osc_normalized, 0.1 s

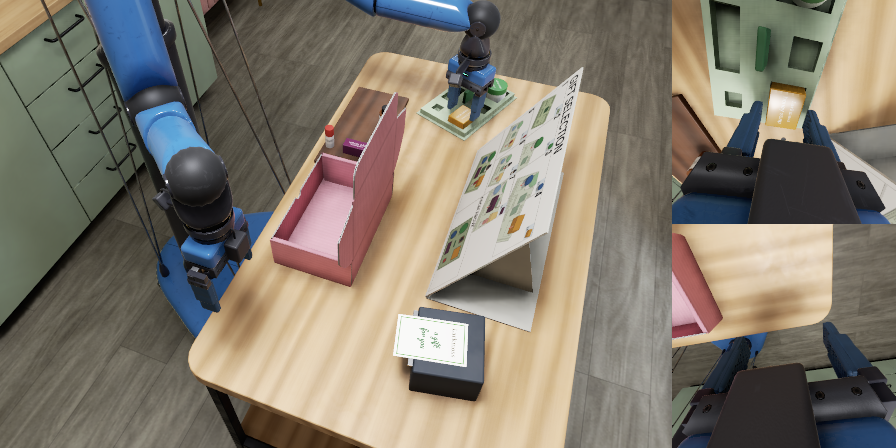R 343 -449 166, 0 0 -100, 0 -100 0, 94. L 575 228 50, 0 0 -100, 92 -39 0, 53. Base. Camera 694 -829 880, -25 58 -77, 93 37 -2

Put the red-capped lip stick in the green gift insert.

[0.000, 0.000, 0.000, 0.000, 0.000, 0.000, -1.00, -0.071, -0.055, 0.088, 0.000, -0.002, -0.028, -0.13, 0.000, 0.000, 0.000]
